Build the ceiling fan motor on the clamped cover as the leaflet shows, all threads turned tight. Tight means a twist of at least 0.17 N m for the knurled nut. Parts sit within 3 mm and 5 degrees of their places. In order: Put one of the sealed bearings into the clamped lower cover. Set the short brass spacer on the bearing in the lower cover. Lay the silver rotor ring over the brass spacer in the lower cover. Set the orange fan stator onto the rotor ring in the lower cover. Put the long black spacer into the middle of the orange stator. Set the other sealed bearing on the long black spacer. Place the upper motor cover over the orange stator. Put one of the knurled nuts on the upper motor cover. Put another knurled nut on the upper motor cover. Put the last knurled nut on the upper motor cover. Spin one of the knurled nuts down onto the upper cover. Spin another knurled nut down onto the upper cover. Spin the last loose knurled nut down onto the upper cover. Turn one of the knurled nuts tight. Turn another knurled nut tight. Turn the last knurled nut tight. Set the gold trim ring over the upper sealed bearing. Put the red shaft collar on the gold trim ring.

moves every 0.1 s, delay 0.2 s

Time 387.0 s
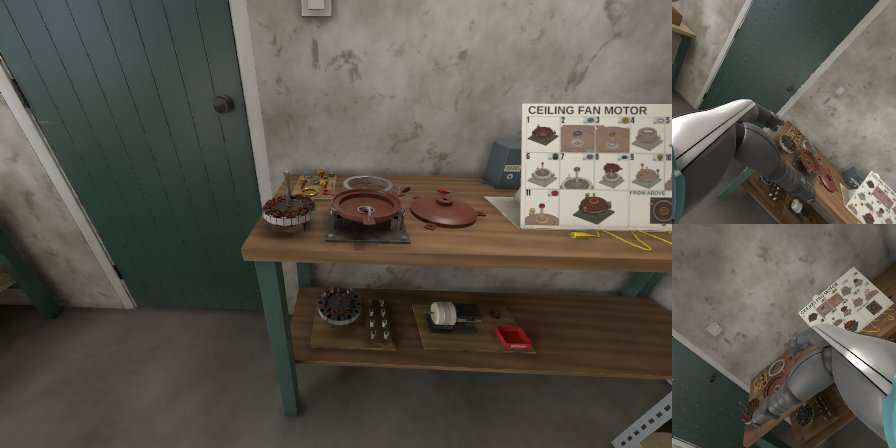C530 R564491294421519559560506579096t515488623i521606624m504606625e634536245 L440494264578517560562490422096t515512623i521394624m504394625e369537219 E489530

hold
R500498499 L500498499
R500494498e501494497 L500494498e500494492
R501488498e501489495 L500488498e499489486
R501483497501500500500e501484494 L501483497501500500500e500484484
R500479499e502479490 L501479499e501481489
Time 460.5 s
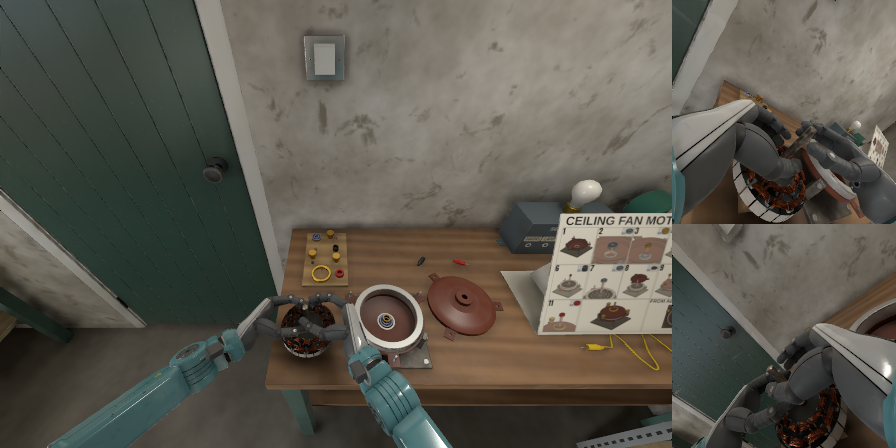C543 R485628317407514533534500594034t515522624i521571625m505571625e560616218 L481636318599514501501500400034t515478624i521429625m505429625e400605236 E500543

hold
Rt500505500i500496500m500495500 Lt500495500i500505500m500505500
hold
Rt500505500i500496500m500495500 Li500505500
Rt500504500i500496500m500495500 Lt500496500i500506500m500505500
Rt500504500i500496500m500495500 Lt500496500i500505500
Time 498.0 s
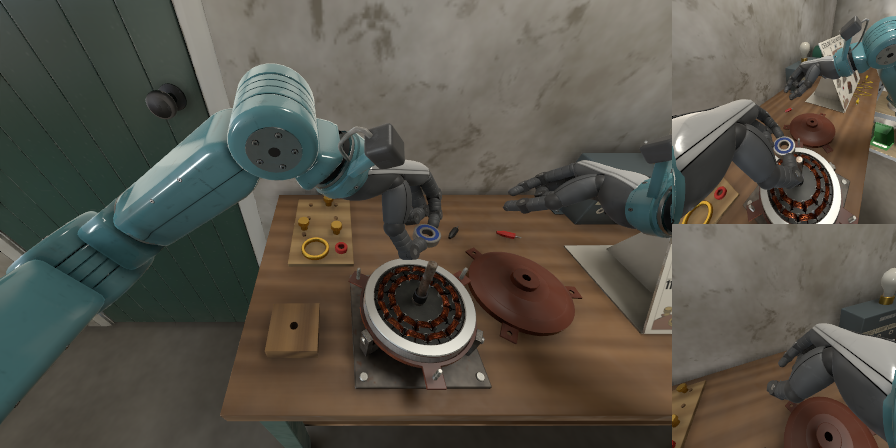C543 R570561330437564543557500582016t515525624i516568625m507544574e620580246 L530559300547581464439500421016t517476606i517433607m506456568e430561294 E500543

L501504499500501500500
hold
hold
hold
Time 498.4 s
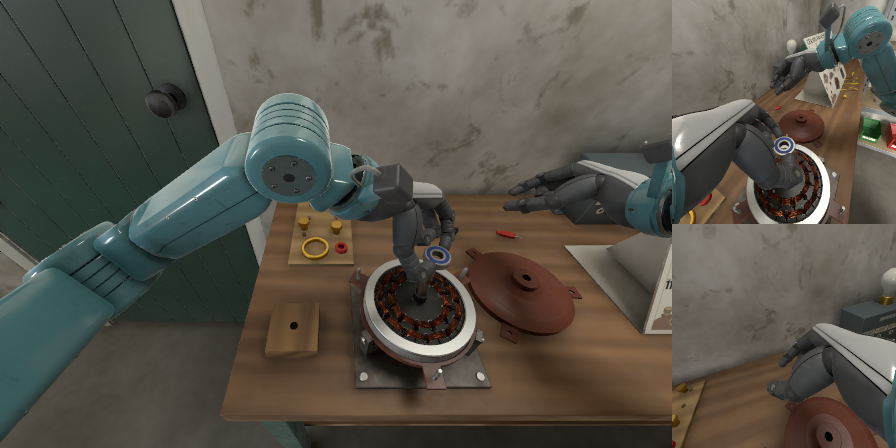C543 R570561330437564543557500582016t515525624i516568625m507544574e620580246 L531563298546581463436500423016t517476606i517433607m506456568e430562293 E500543

L500503500
L499506500
L499508500e496502499
L500508501
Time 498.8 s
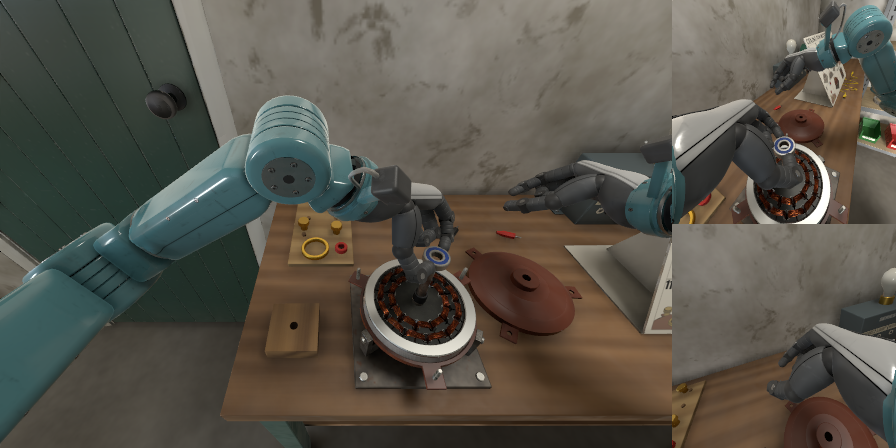C543 R570561330437564543557500582016t515525624i516568625m507544574e620580246 L531563298546581463436500423016t517476606i517433607m506456568e430563293 E500543

L500507501
L500506500
L500504500
hold
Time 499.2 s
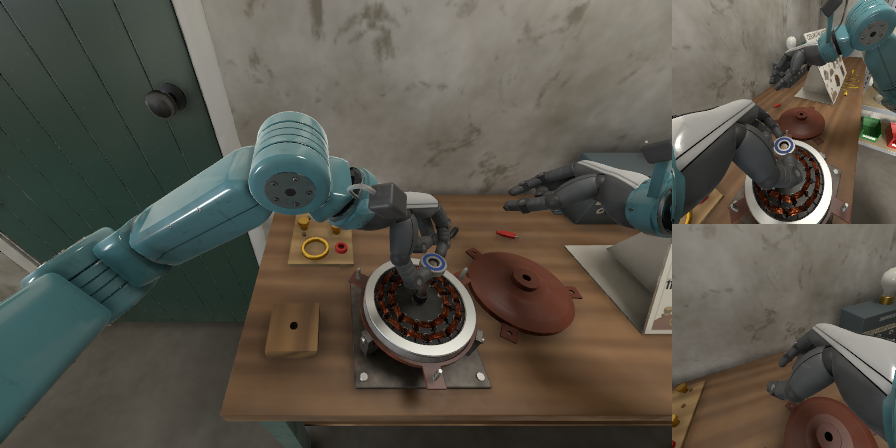C543 R570561330437564543557500582016t515525624i516568625m507544574e620580246 L531567298546581462436500423016t517476606i517433607m506456568e429564293 E500543

hold
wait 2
L500509500
L500520500
L500526499
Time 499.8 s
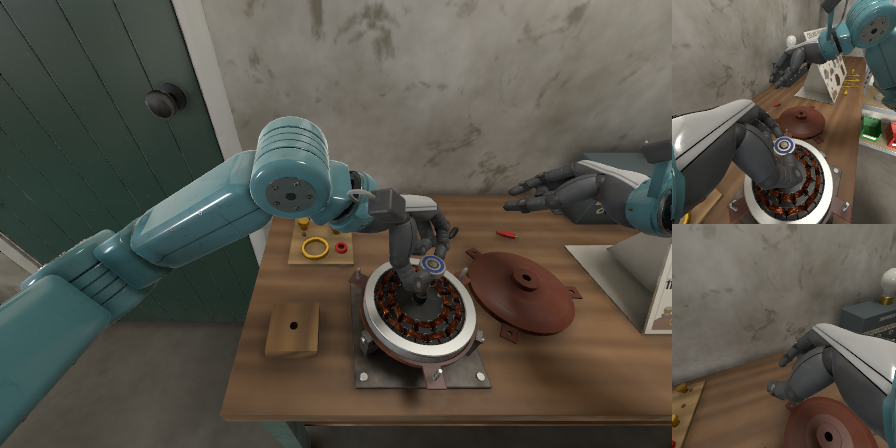C543 R570561330437564543557500582016t515525624i516568625m507544574e620580246 L531568299546581463436500423016t517476606i517433607m506456568e429565292 E500543

L500526499
L500521500
L499515500
L500507500
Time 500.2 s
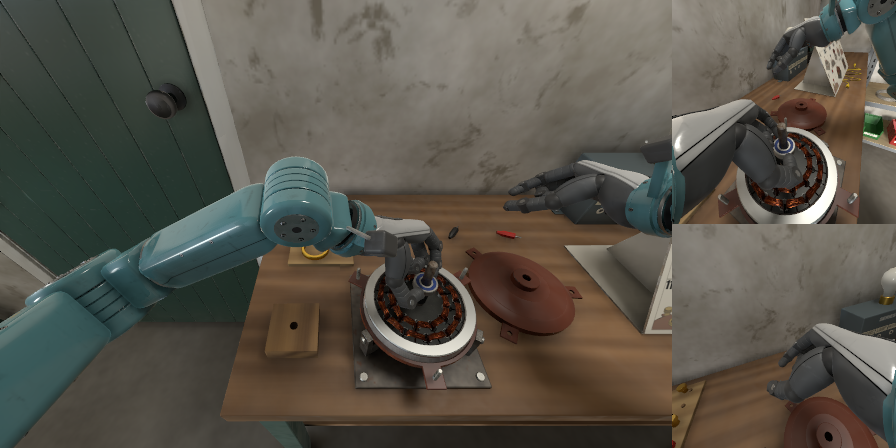C543 R570561330437565543557500582016t515525624i516568625m507544574e620580246 L531579298546581462436500423016t517476606i517433607m506456568e427572289 E500543

hold
L500500500
hold
hold
L500499500i500501500
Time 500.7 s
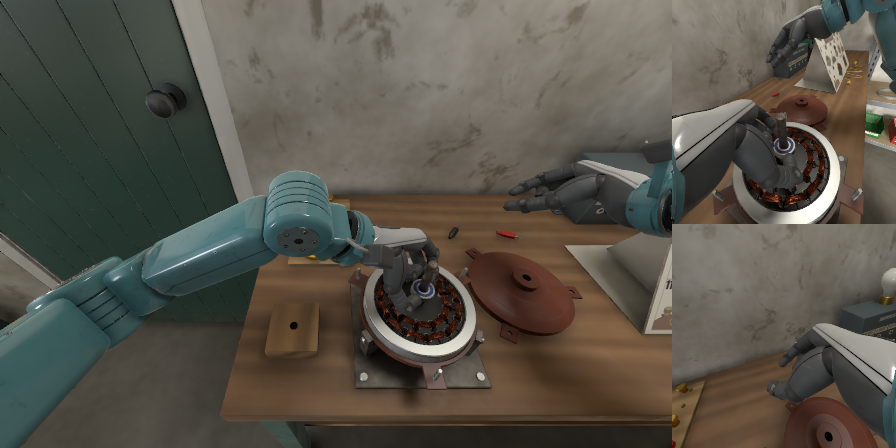C543 R570561330437564543557500582016t515525624i516568625m507544574e620580246 L531581298546581463436500423016t517476606i517433607m506456568e427573289 E500543

Lt500501500i500501500
Li500499500
L499498501t500502500i500498500
L496494504t500502500i500497500
L491488508t500503500i500497500
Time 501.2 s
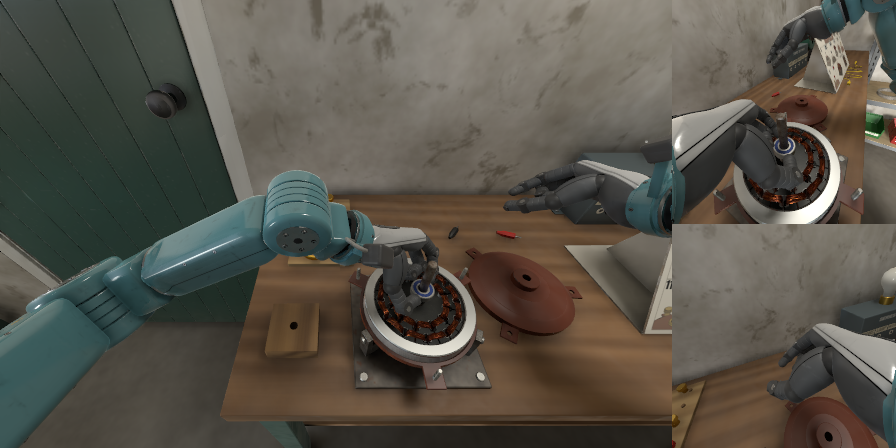C543 R570561330437564543557500582016t515525624i516568625m507544574e620580246 L531580298546581463436500423018t517477607i517432608m506456568e427572289 E500543

L484483513t499505500i499493499m500500503
L481480516i499494500m500501504
L486479512m500501505
L493480506
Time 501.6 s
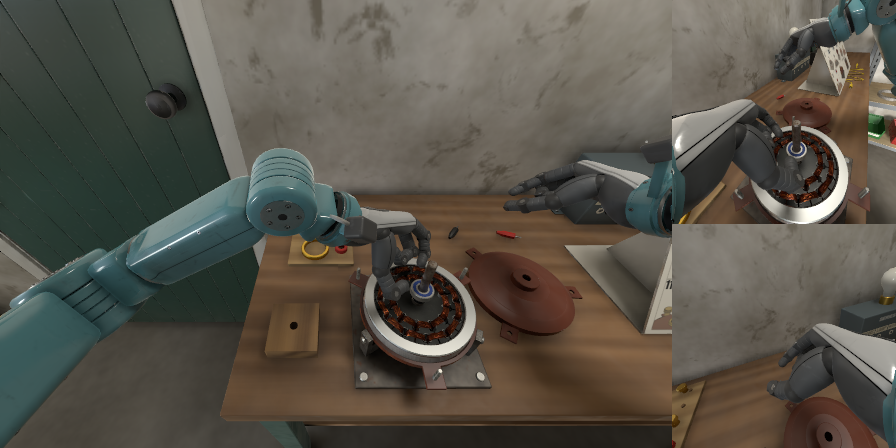C543 R570561330437564543557500582016t515525624i516568625m507544574e620580246 L526575302546581463436500423025t517481607i517426607m506456569e424570290 E500543

L498487502m500500502
L500495500
hold
Lm500500501
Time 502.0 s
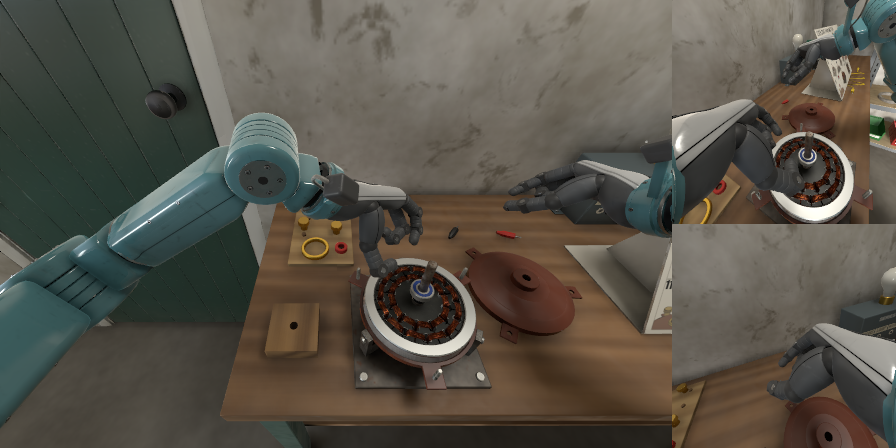C543 R570561330437564543557500582016t515525624i516568625m507544574e620580246 L523568305546581463436500423027t516483606i516424608m506457574e422565291 E500543

hold
Rt500499500i499502500
Rt500492502i499511502
Rt500478502i499524501
Rt500468500i500528500
Rt501472497i501525496
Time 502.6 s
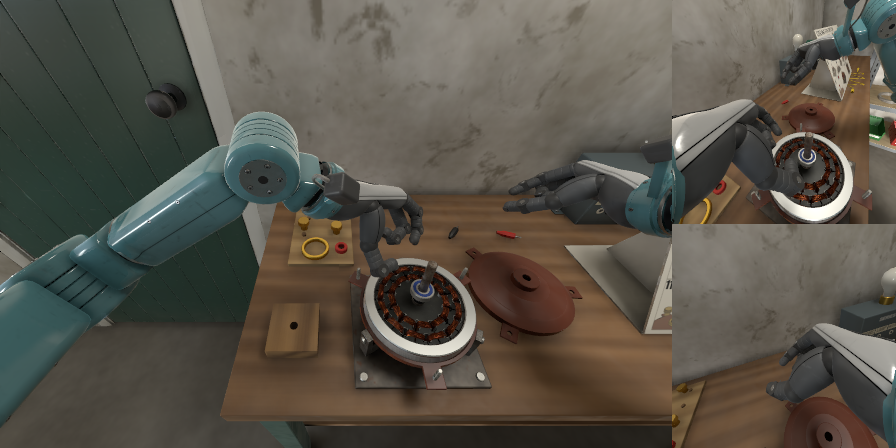C543 R570561330437564543557500582030t515517626i515580627m507544574e620580246 L523568305546581463436500423027t516483606i516424608m506457574e422565291 E500543

Rt500482497i501515497
hold
hold
hold
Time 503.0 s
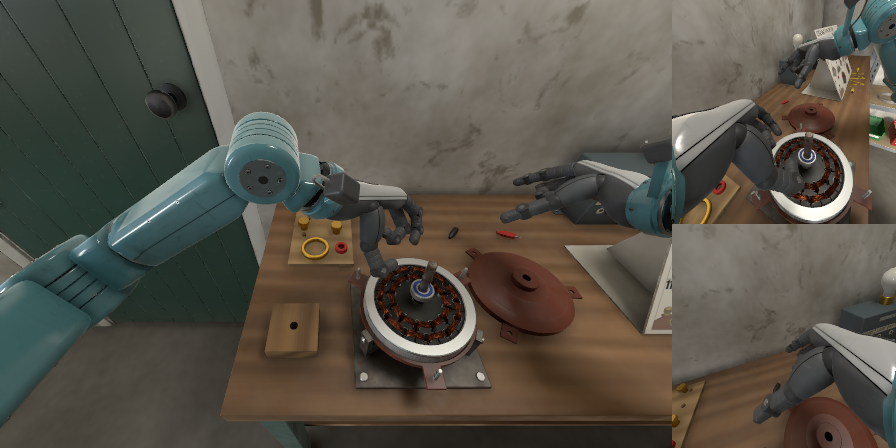C543 R570561330437564543557500582070t515489623i515605624m507544574e620580246 L523568305546581463436500423027t516483606i516424608m506457574e422565291 E500543

R503507497499495497500t500510501i500495501 L489499503500496499500
R507514493498490493500t500515501i500490501 L477498506500491498500
R508517492498487490500t501516498i500488501 L465498508500487497500
R508519492498486490500t500513491i500487495 L459498509499484497500e461502483
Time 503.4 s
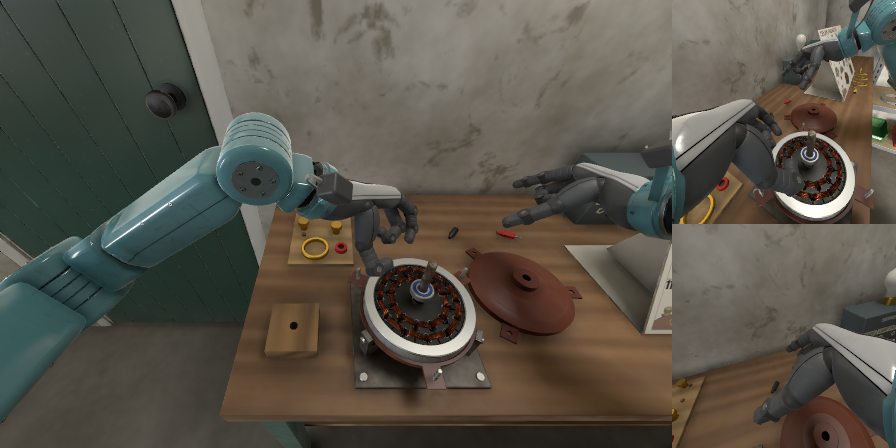C543 R571564328437568538551499586060t515497624i515600625m507544574e622580243 L519568306549580466441501419027t516483606i516424608m506457574e418566289 E500543

R508520491497485490500t501513484i500487488 L456497510499483497500
R509519491497485489500t500509487i500488485 L456497509500483497500
R509519491497486489500t499503501i500494497 L456497510500483497500
R508520491497486489500t500500498i500500498 L456497510499482497500
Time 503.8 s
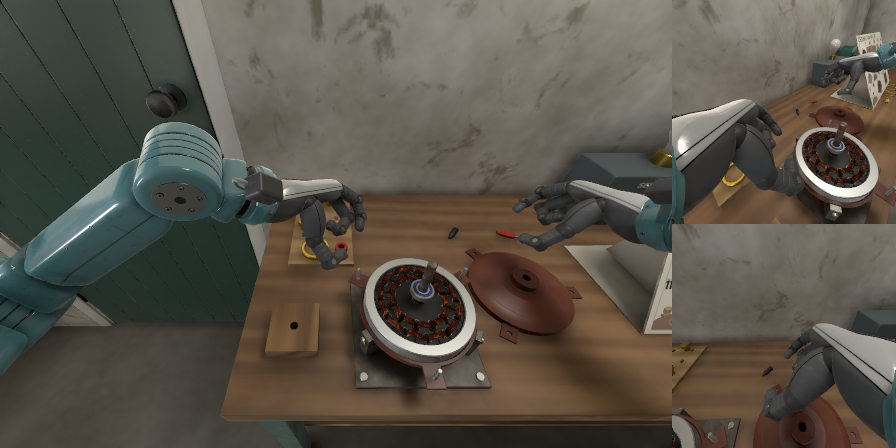C543 R574572325441577525534496594036t516513613i516583617m507544574e624579238 L503567310558578476459503409027t516483606i516424608m506457574e406567284 E500543

R508520491497486489500t500502497i500500502 L456497510499482497500
R508519491498486490500t501509493i501494501m500499498 L456498510500483497500
R508520491497486490500t500514494i501487500m500500497 L456498511500483497500
R508520491497485489500t500498500i500500495m500500501 L456497510500483497500
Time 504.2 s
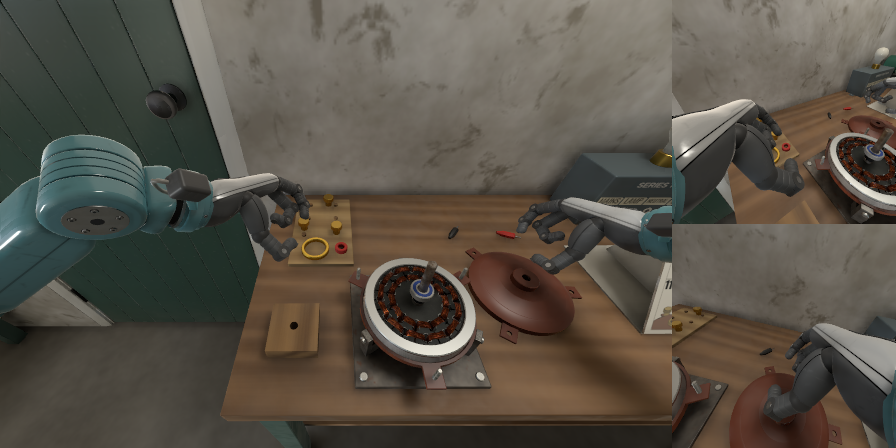C543 R578580320450586510513496599031t516516609i515580614m507544574e626576234 L485565314566574492485504401027t516483606i516424608m506457574e391567273 E500543

R508519492497486490500t500493501i500504493 L456497510500483496500
R506516493498488491500 L456497510499483496500e475487468
R504510495499493494500 L457497511499482497500e477484470
L457497511500482497500
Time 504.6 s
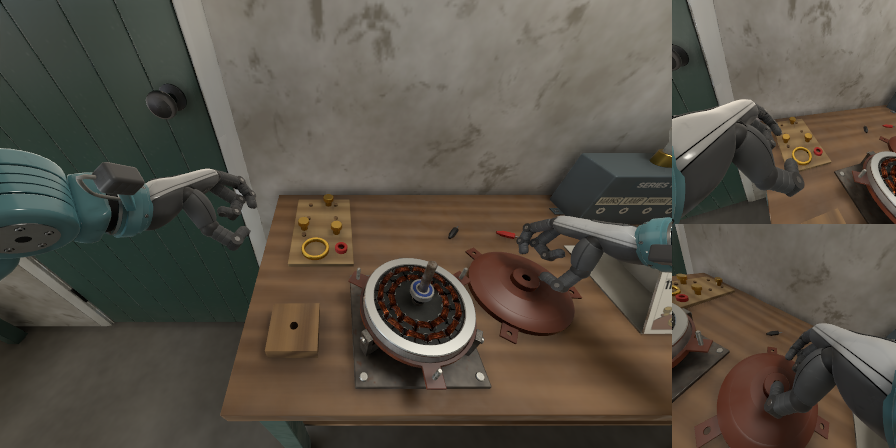C543 R582589316464593497490499600029t516516608i516578609m507544574e628573231 L464564320570570511513503401027t516483606i516424608m506457574e376563256 E500543

L457498510500482497500
L456498510500483497500
L457497509500483497500
L459497509500483497500
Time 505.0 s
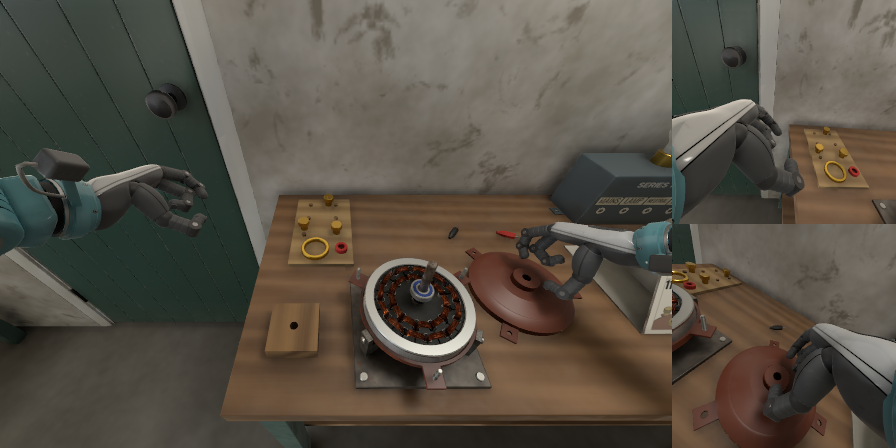C543 R583590315466594496488500599031t516515608i516578608m507544574e628573231 L446563325568567529538502407027t516483606i516424608m506457574e369556243 E500543

L465498508500485497500
L473499506500488498500
L485499503
L495499501500498500500
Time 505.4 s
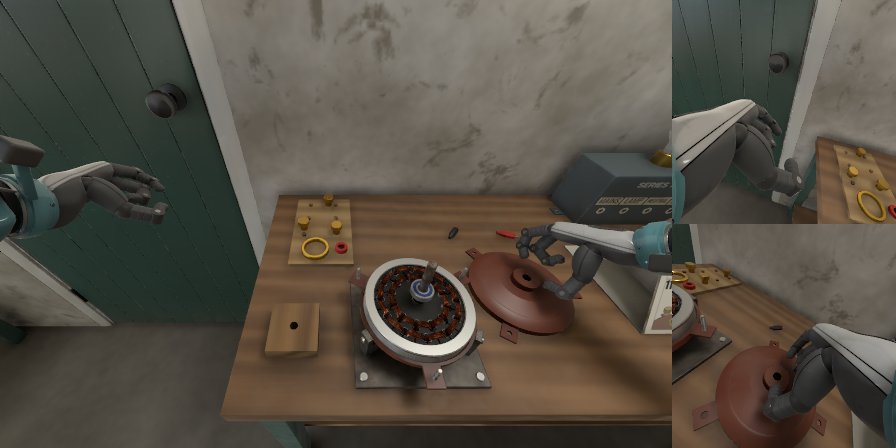C543 R583590315466594496488500599031t516515608i516578608m507544574e628573231 L431561328563564543557500418027t516483606i516424608m506457574e366548235 E500543

hold
hold
R498509500
R496518500
R496521500
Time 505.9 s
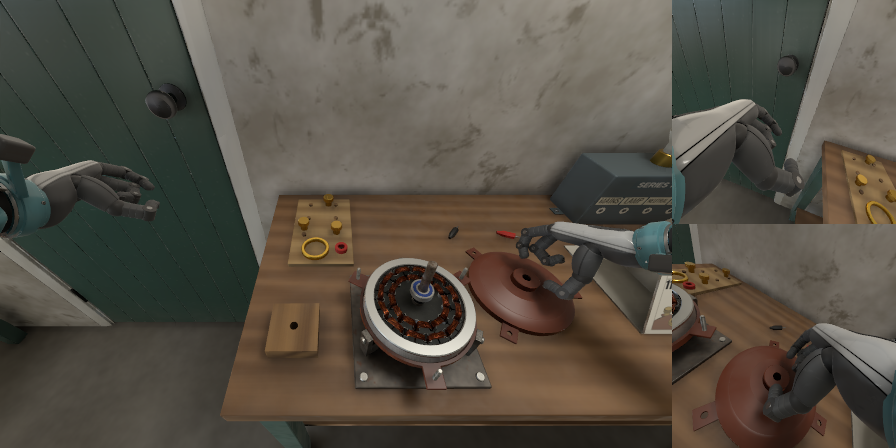C543 R583590315466594496488500599031t516515608i516578608m507544574e628573231 L429561329563564544558500419027t516483606i516424608m506457574e366548234 E500543

R498517500
R499509499
R500504499t499500500
L500501501
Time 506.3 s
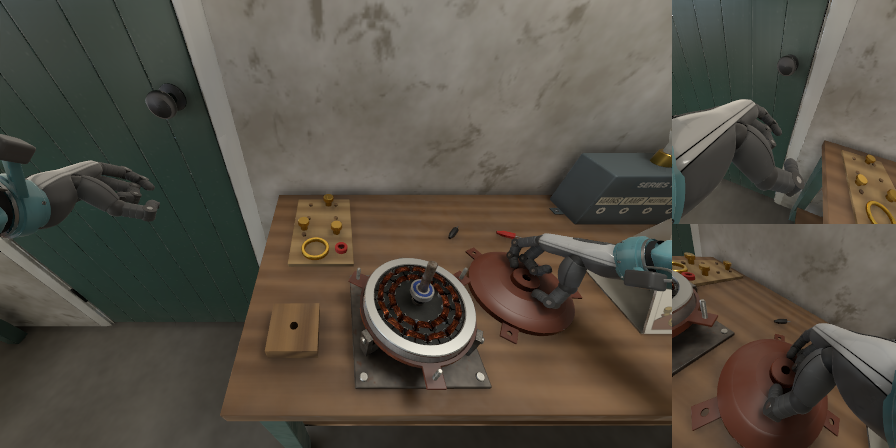C543 R581598315466594497488499599031t517515607i516578608m507544574e626576229 L429561329563564544558500419027t516483606i516424608m506457574e366548234 E500543

Rt499499501
hold
Rt499504499i500495499
Rt500504499
Rt500505500
Rt500505500i500495500
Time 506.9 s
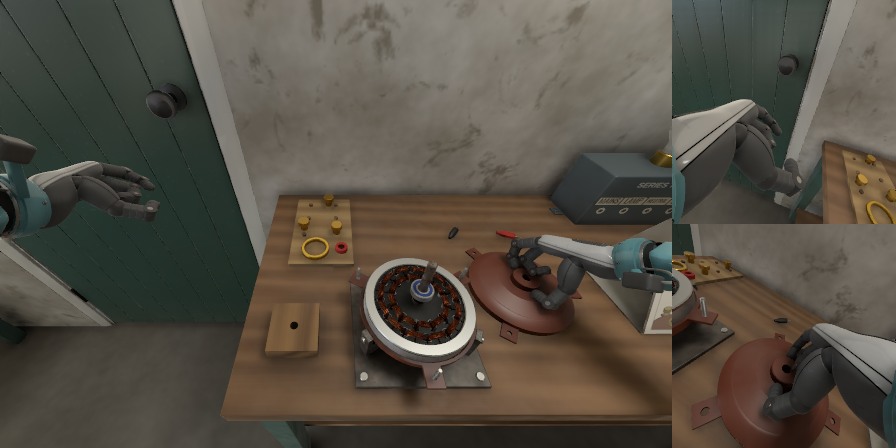C543 R582598315466594496488500599029t517516607i516578608m507544574e627576229 L429561329563564544558500418027t516483606i516424608m506457574e366548234 E500543

hold
Rt499499500i500499500
Rt499502500i500497499m500500499
Rt500505499i501495498m500500497
Rt500506499i501494498
Rt500506499i501492498m500500497
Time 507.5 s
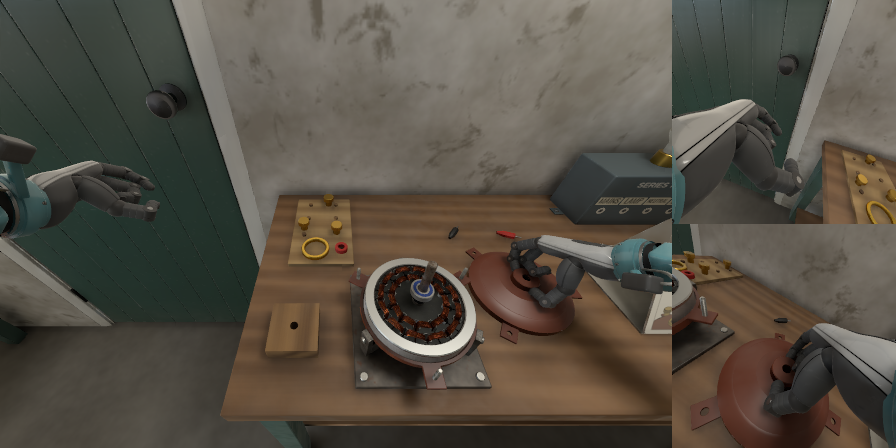C543 R581598315466594497488499599023t517520606i517573607m507544573e626576229 L429561329563564544558500419027t516483606i516424608m506457574e366548234 E500543

Rt500507499m500500497
R500502500m500500497
Rm500500497
R500501500
R500495500m500500497
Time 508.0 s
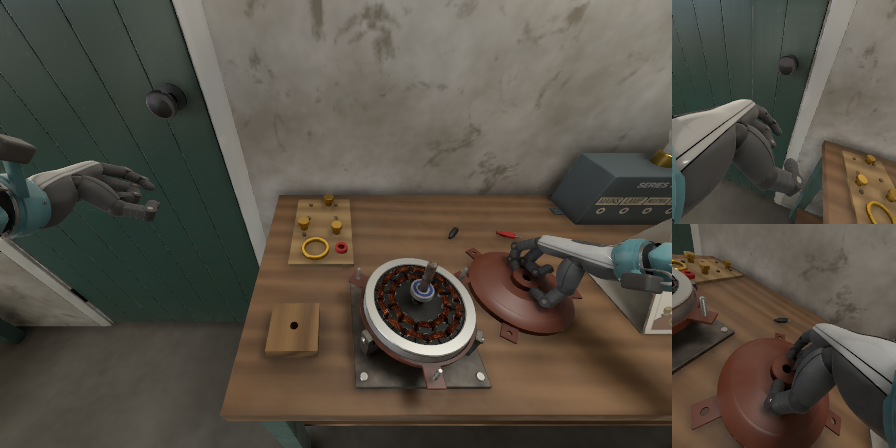C543 R581598315466594496488499599022t517521606i517572607m507544569e626576229 L429561329563564544558500419027t516483606i516424608m506457574e366548234 E500543

R500486500
R500475500500500500500m500500497
R500467500
R500458500
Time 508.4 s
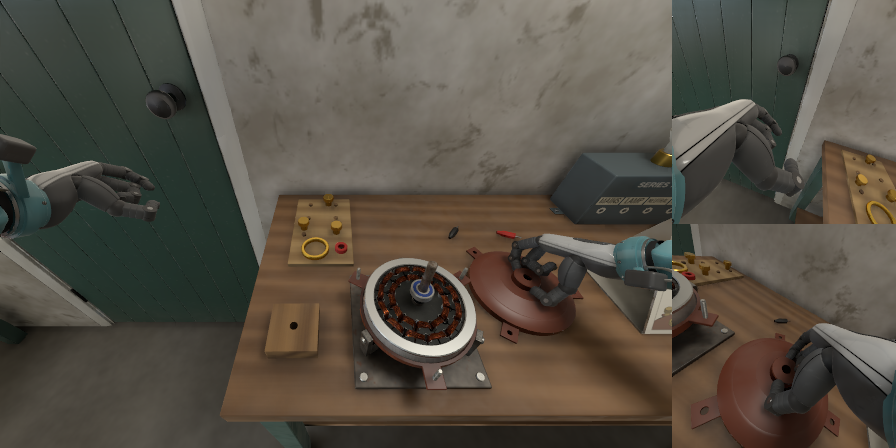C543 R581594315466594496488500599022t517521607i517572608m507544565e627574231 L429561329563564544558500419027t516483606i516424608m506457574e365548234 E500543

R500450500m500501499
R500446500
R499446500500499500500
R493448498500498500500e502474522
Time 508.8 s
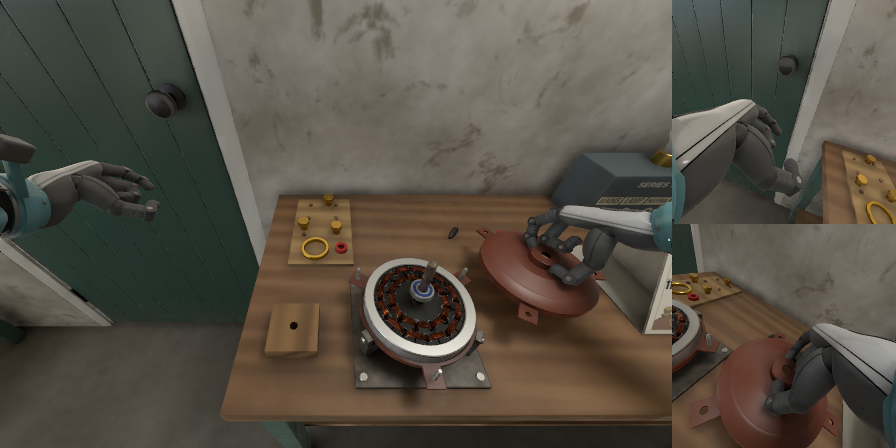C543 R581576315466594496488500599022t517521607i517572608m507545563e631563236 L429561329562564544558500419027t516483606i516424608m506457574e366548234 E500543

R485451495500495500500
R472459492501491501500
R461469489501488501500
R454482487500485500500
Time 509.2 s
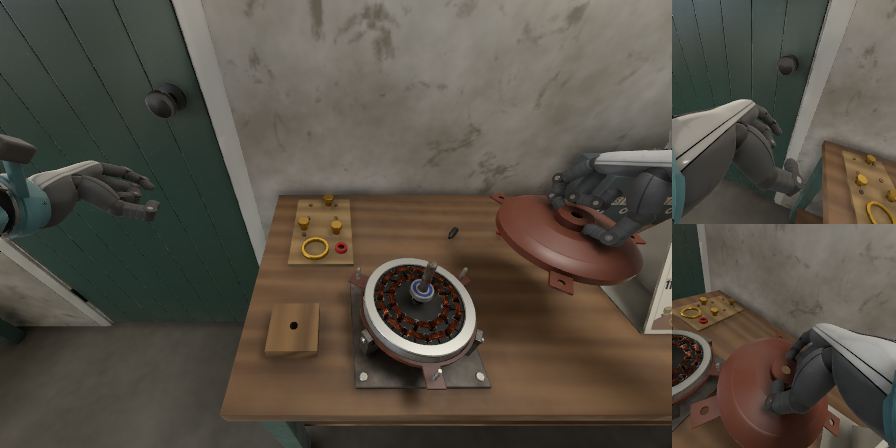C543 R578558314467594494485501599022t517521607i517572608m507545563e631555244 L429561329562564544558500419027t516483606i516424608m506457574e366548234 E500543

R450492486500484500500
R449497485500484501500
R449498485501484501500
R449499485501484500500
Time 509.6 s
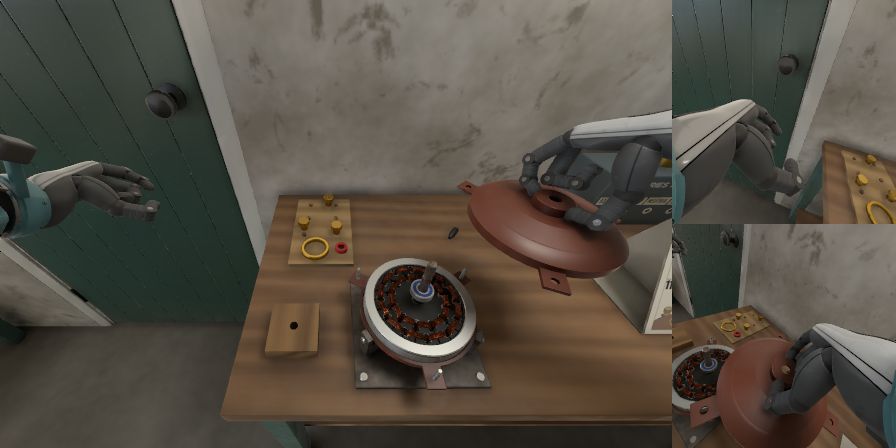C543 R558550308468594487463500593022t517521607i517572608m507545563e623556262 L429561329562564544558500419027t516483606i516424608m506457574e366548234 E500543

R450500486500484500500
R454505487500485501500
R461512488500488501500
R477521493500493501500
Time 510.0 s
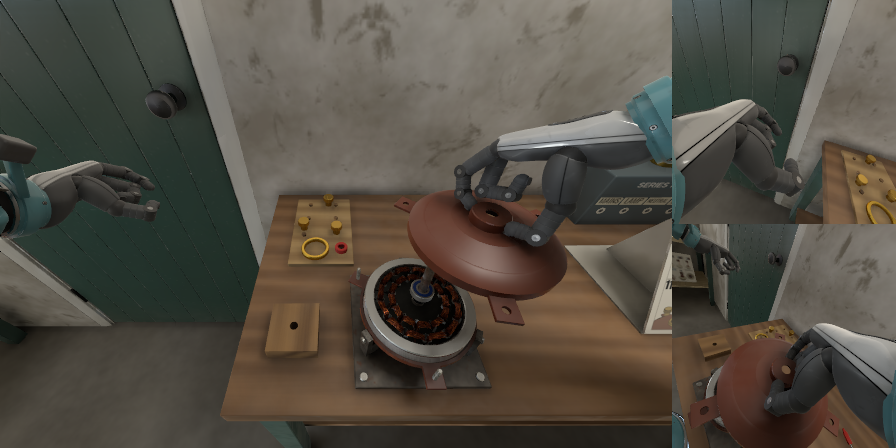C543 R539550302472594482444500583022t517521607i517572608m507545563e614557273 L429561329562564544558500419027t516483606i516424608m506457574e366548234 E500543

R492528498
R500529500
R501524500
R501514500
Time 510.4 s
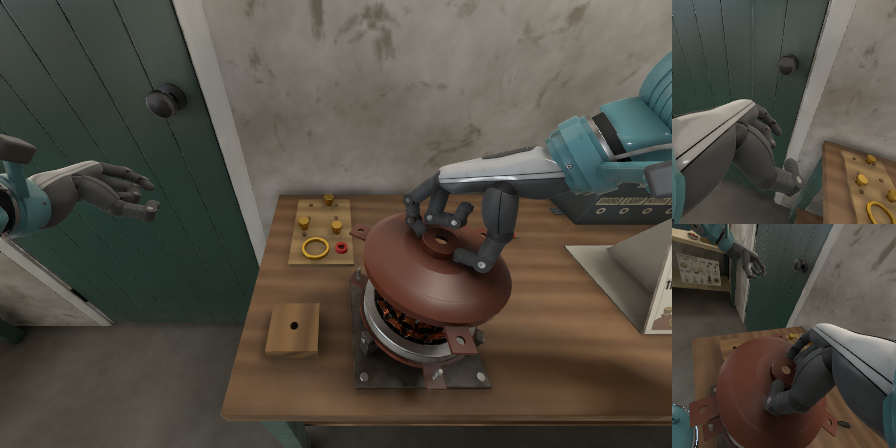C543 R528558298474594478435499576022t517521607i517572608m507545563e609562276 L429561329563564544558500418027t516483606i516424608m506457574e366548234 E500543

hold
hold
hold
hold
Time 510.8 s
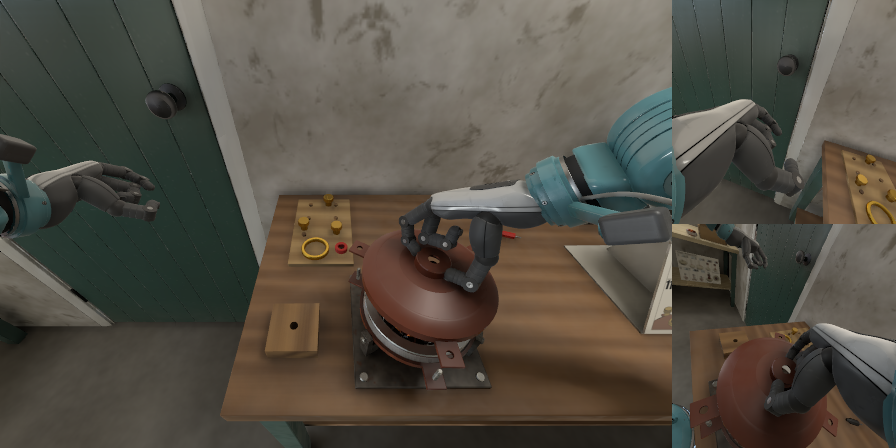C543 R528565298473594478435499576022t517521607i517572608m507545563e611567272 L429561329563564544558500418027t516483606i516424608m506457574e366548234 E500543

R501502500500499500500
R502504501
R501506501499499500500
R500507500
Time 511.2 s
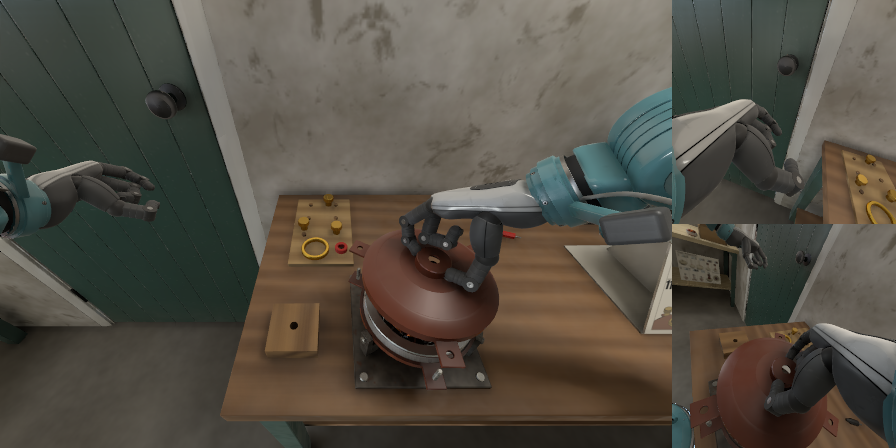C543 R529566298473594478435499576022t517521607i517572608m507545563e611567272 L429561329563564544558500419027t516483606i516424608m506457574e366548234 E500543

R500510500
R501513500
R501515500
R500514499
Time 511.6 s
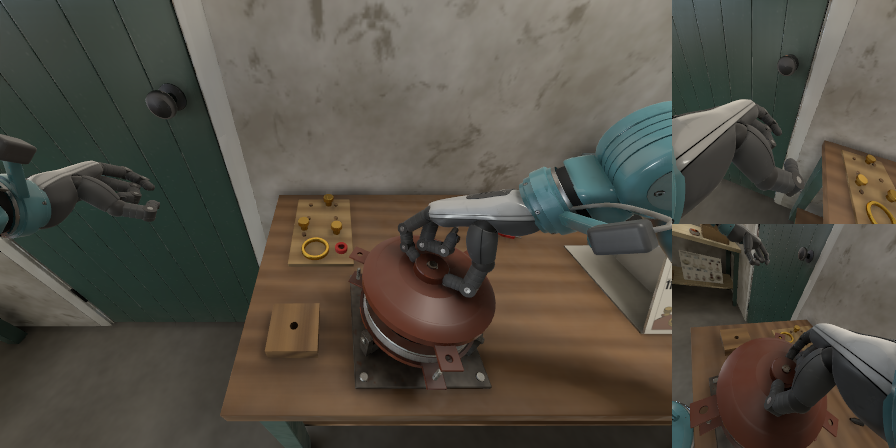C543 R529570299473594477434500575022t517521607i517572608m507545563e612570270 L429561329563564544558500418027t516483606i516424608m506457574e366548234 E500543

R500508500
R500502500
hold
hold
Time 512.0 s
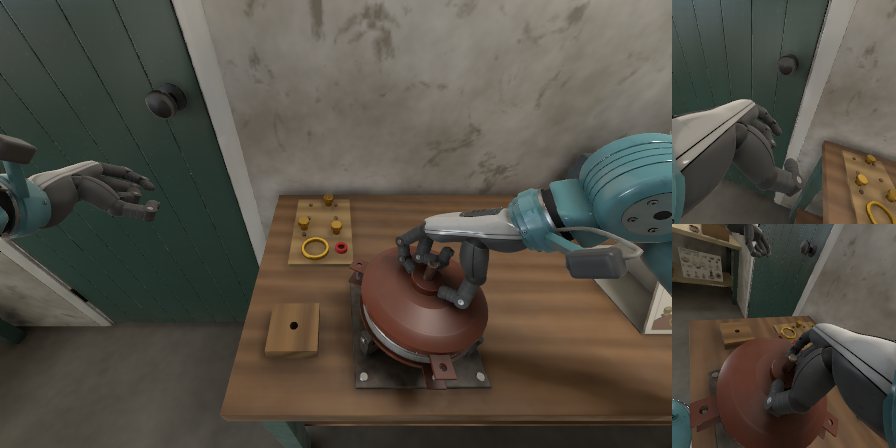C543 R529575298473594477434500575022t517521607i517572608m507545563e613572267 L429561329563564544558500418027t516483606i516424608m506457574e366548234 E500543

hold
R500502500501500500500
R500505500
R501506500
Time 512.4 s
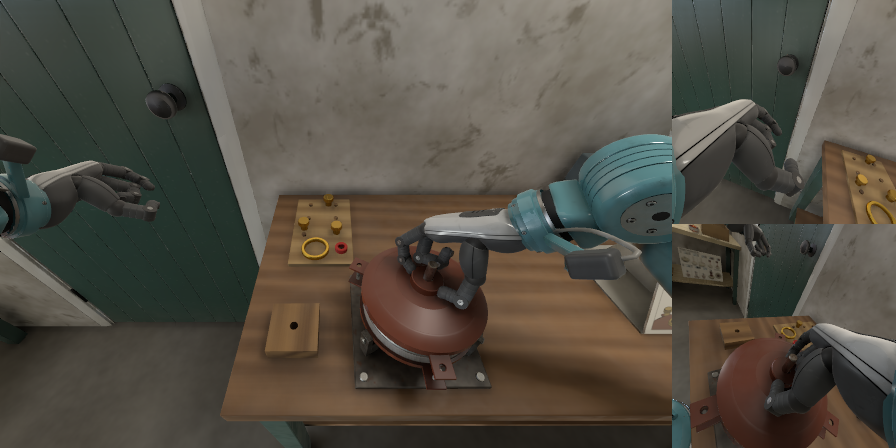C543 R529575298473594477434500575022t517521607i517572608m507545563e613572267 L429561329563564544558500419027t516483606i516424608m506457574e366548234 E500543

R501505500
R500503500
R500501500
hold
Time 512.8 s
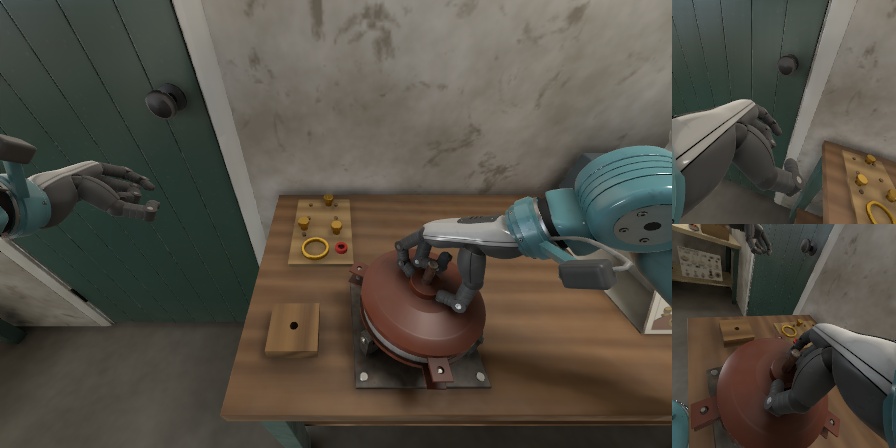C543 R529578298473594478434499575022t517521607i517572608m507545563e613573266 L429561329563564544558500418027t516483606i516424608m506457574e366548234 E500543

hold
hold
R500502500
R500504500
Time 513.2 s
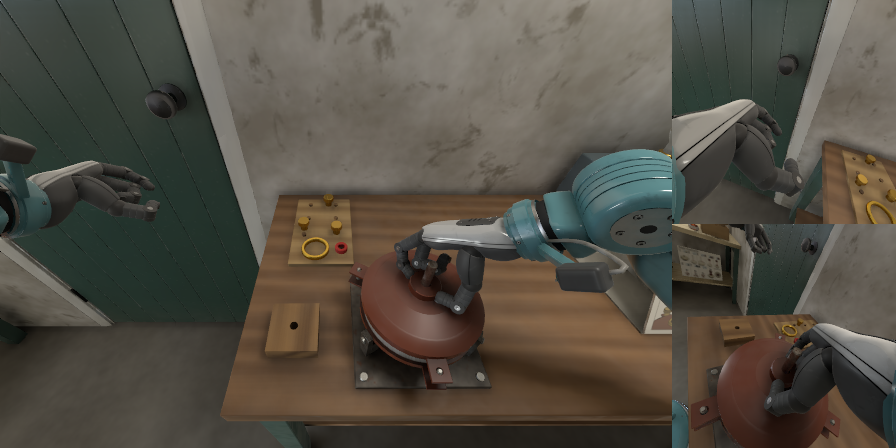C543 R529578298473594478434499575022t517521607i517572608m507545563e613573266 L429561329563564544558500419027t516483606i516424608m506457574e366548234 E500543

R500506500
R500505500
R500503500
R501501500
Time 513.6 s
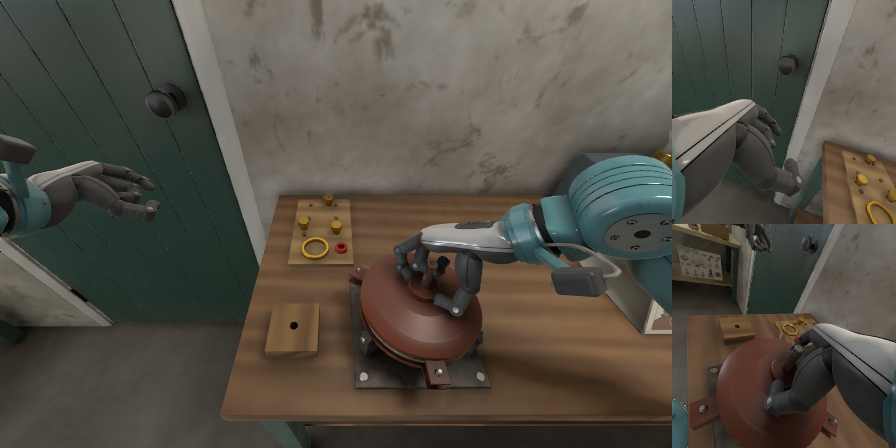C543 R529580298473594478434499575022t517521607i517572608m507545563e614574264 L429561329563564544558500419027t516483606i516424608m506457574e366548234 E500543

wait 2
R500501500
Lt501501504i500497506m500500504
Lt503509512i501487514m499498520
Lt499518517i503478516m499477542
Lt498524512i505477509m500445544
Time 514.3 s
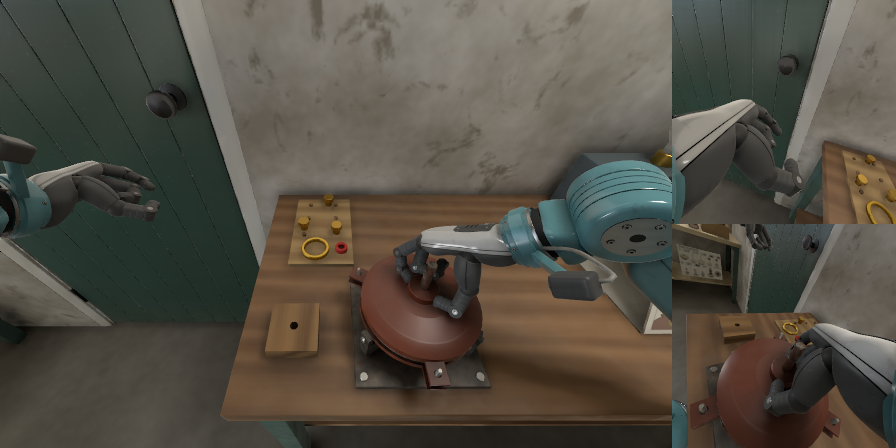C543 R529580298474594478434499575023t517521607i517572608m507545563e614574264 L429561329563564544558500419029t517484609i516421612m506457577e366548234 E500543

Lt498520505i506485502m501446529
Lt500512500i505494500m501459509
Lt500505499i503498500m501481500
hold
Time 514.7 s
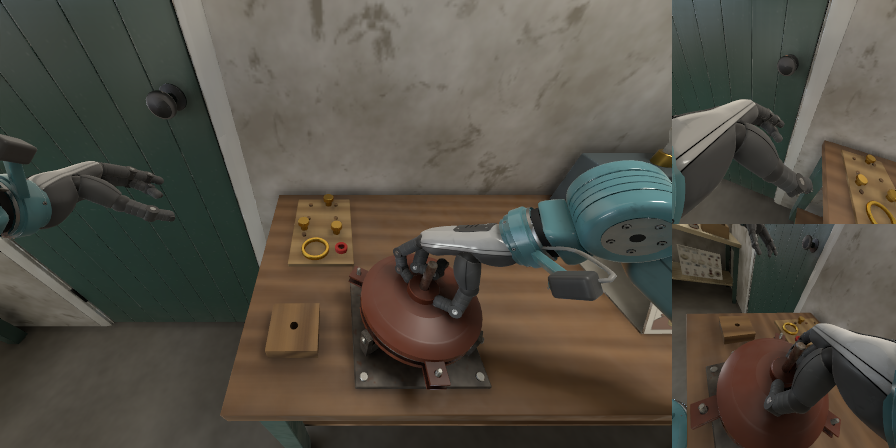C543 R529580298474594478434499575023t517521607i517572608m507545563e614574264 L429561329563564544558500418087t516507624i521397624m505412625e366548234 E500543

Lt499501500
Rt501507498 Lt499498500i500501500m500501500
Rt500503499i500497499 L505502503499502502500t499489501i500505500m500507500
Rt500499500i500500501 L513506507499506507500t500487501i500510500m500512500
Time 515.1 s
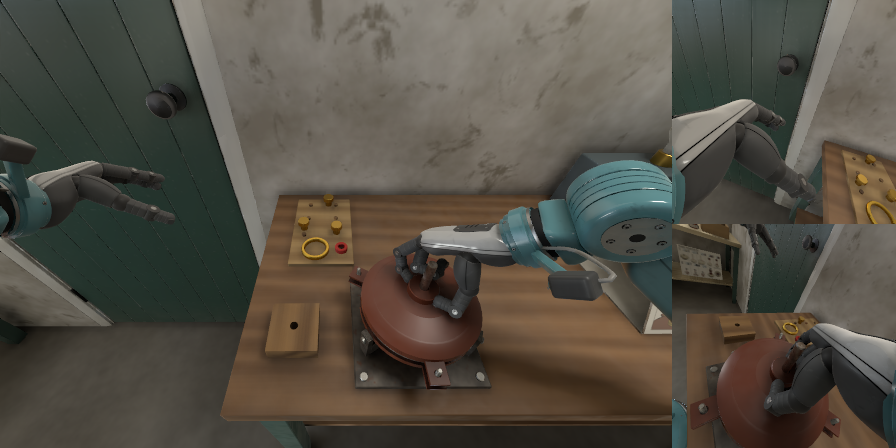C543 R529580298474594478434499575023t517521607i517572608m507545563e614574264 L429561329563564544558500418096t515512623i523397625m506394625e366548234 E500543

R500500500i500501500 L521510511499510510500t500487501i501507499m500512500
Rt500498500i500502500 L525511513498512512500m500512500
R501495501t498498500i500502500 L527511514498513513500i501506499m500512500
R503486502t499497500i500503499 L527511513499513513500t500498498i500511500m500512500
